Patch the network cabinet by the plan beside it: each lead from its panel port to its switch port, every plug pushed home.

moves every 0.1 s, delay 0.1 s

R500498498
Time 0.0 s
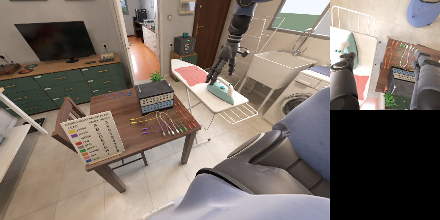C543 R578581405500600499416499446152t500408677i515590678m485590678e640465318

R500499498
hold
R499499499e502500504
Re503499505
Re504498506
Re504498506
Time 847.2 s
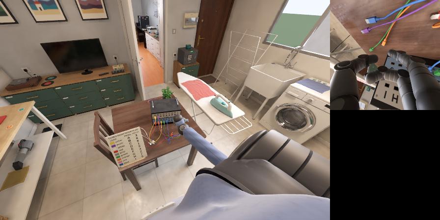C543 R537723441524581554407535490002t500471669i515517678m485475619e605673308

R508498502488484478500
R508498502487483479500
R508499501486484479500
R508500501485484480500
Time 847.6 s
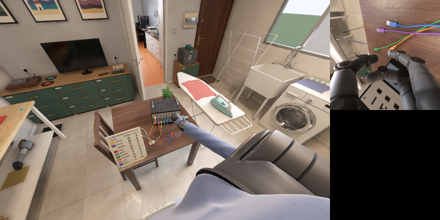C543 R542724442538579548428558462002t500471669i515517678m485475619e611664322

R509500501484484480500
R509500500483484480500
R509499501483485481500
R510500502482486482500
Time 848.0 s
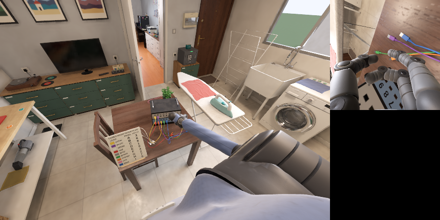C543 R546724443551576540459563434002t500471669i515517678m485475619e609662329

R511501501481486482500
R510505500483488485500
R508512500488491489500
R506514500493495493500
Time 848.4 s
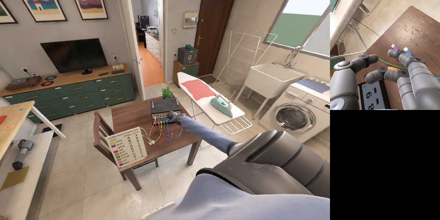C543 R551728443561572533485551415002t500471669i515517678m485475619e604662333

R504508500496498497500
R501502499
hold
hold
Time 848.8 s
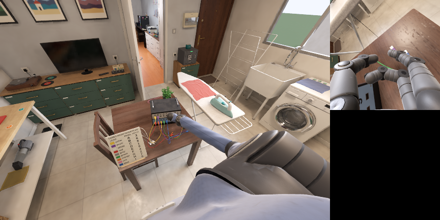C543 R552730443562572531488548413002t500471669i515517678m485475619e603663333

hold
hold
Rt500509500
hold
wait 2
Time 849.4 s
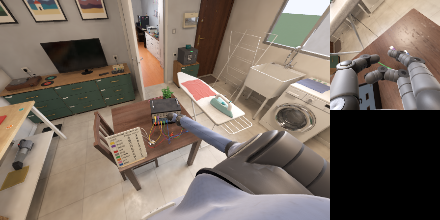C543 R552730443562572531488548413000t500479669i515517678m485475619e603663333

hold
hold
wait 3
R498505500
R496512502
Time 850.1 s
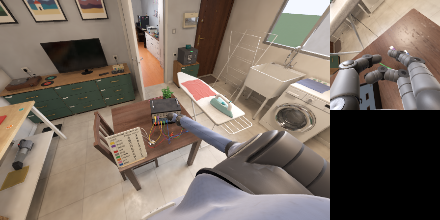C543 R552731444562572531488548413000t500480669i515517678m485475619e602663334

R495515503
R496514502
R497510500
R499506499
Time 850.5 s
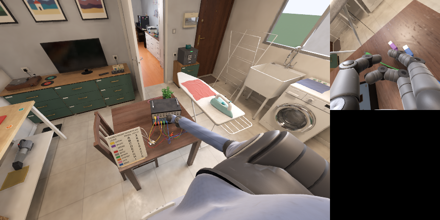C543 R550738445563571531488548413000t500480669i515517678m485475619e600663336

R499505499
R500505497
R503502491
R507500484
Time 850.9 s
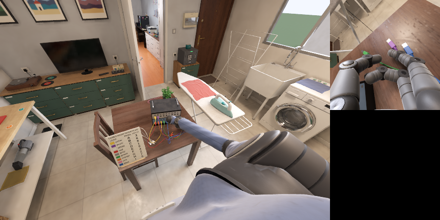C543 R551740443563572531488548413000t500480669i515517678m485475619e600663335

R508498481
R508498481
R507498481
R508499481
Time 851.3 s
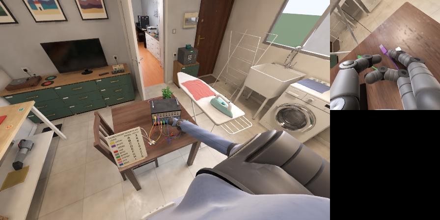C543 R554740436562572531488548413000t500480669i515515678m485475619e606663330

R507499482i500502501
R507499483i500503501e513497493
R504499488i500505502e509497496
R502499494i500506502e503499498
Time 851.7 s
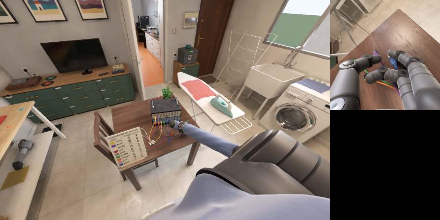C543 R557740430562572531488548413000t500480669i515517678m485475619e611662326

R500498498i500501501e499500499
Ri500498499e499501500
hold
hold
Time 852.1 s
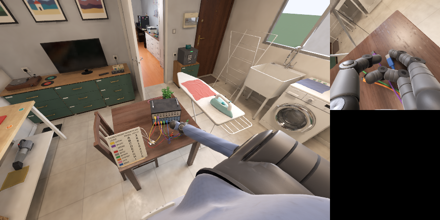C543 R557740429562572531488548413000t500480669i515518678m485475619e611662326

hold
Ri500499500
R500497499
R499492501
R498487502
R498484503
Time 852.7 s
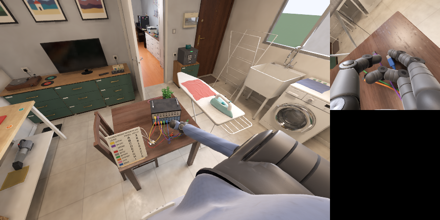C543 R556738430562572531488548413000t500480669i515517678m485475619e611662326

R498485504500500499500
R499491508494499496500
R500498511488498493500
R499502512486498491500
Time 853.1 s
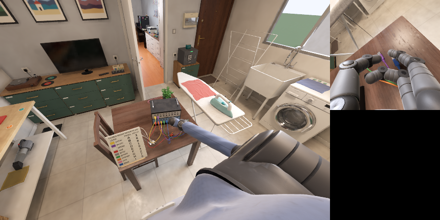C543 R556735434566571526492541409000t500480669i515517678m485475619e605664328

R499502512486498491500
R499502511486498491500
R500501509487498492500
R500499506491499495500
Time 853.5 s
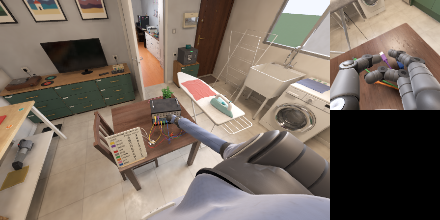C543 R557736438574566514499522403000t500480669i515517678m485475619e594666335

R500499502
R500498500500500499500
hold
hold
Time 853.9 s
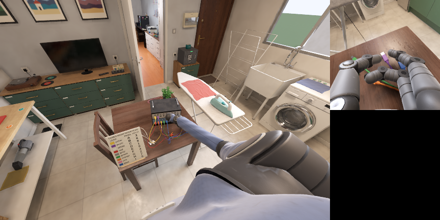C543 R557736439575565512499519402000t500480669i515517678m485475619e591666336

hold
R496499500504500503500
R492500502509501505500
R490500503511502506500
R490499504511502507500
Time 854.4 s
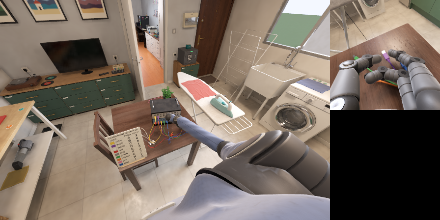C543 R555737440573567517497527404000t500480669i515517678m485475619e594665336

R489500504511501507500
R490501503510501507500
R494504501507500504500
R499507499
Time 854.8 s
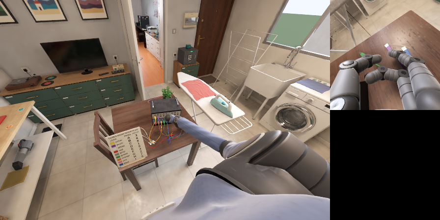C543 R550738442566571525492540409000t500480669i515517678m485475619e597664336

R500508499
R500506499
R500504499
hold
